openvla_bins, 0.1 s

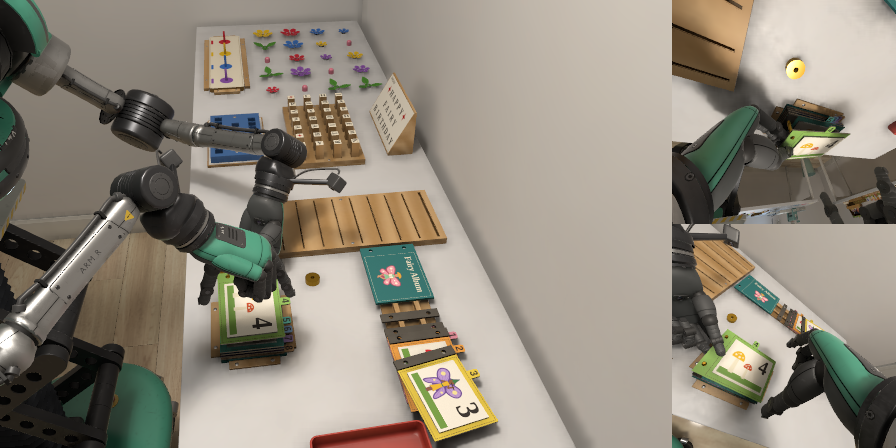R -121 96 844, -3 78 63, 99 -7 13, 71, tips 16 -12 123, 15 105 124, 6 44 74, -10 40 66, -21 39 59. L -139 84 965, -32 69 -65, 5 -67 -74, 0, tips 15 -40 124, 24 -50 126, 6 -51 123, -11 -43 56, -22 -42 51. Base. Camera 719, 2 -78 -62

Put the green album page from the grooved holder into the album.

128 128 128 128 128 128 190 128 128 128 128 128 128 128 128 128 128 128 128 128 128 128 128 129 128 129 128 129 0 128 128 128 128 128 128 128 128 128 128 128 128 128 128 128 128 128 128
